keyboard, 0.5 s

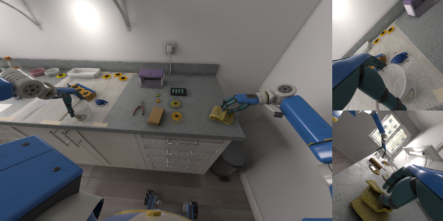R 312 407 405, -49 87 9, -85 -50 16, 16, tips 15 32 124, 21 63 124, 4 63 125. L -448 384 411, 0 100 0, 11 0 -99, 96, tips 15 12 123, 21 -106 124, 4 -106 125. Base. Head 12 45. Camera 461, 0 71 70, 100 0 0

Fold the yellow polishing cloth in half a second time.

R> a1 f1 w1 z9 thumb 0 -5 0 index 0 5 0 middle 0 5 0
